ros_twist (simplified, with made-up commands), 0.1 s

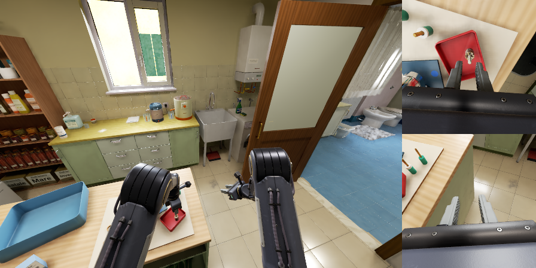R 561 -225 140, 64 43 -64, 56 -83 0, 34. L 497 68 106, 0 0 -100, -94 -34 0, 23. Base. Camera 63 -13 822, 85 -12 -51, -13 -99 0

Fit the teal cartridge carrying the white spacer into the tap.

right_twist: {linear: {x: 0.000, y: 0.000, z: 0.000}, angular: {x: 0.00, y: 0.00, z: 0.00}}
right_gripper: {position: 0.034}
left_twist: {linear: {x: 0.144, y: -0.006, z: 0.088}, angular: {x: 0.00, y: -0.01, z: 0.26}}
left_gripper: {position: 0.023}
cmd_vel: {linear: {x: 0.000, y: 0.000}, angular: {z: 0.00}}
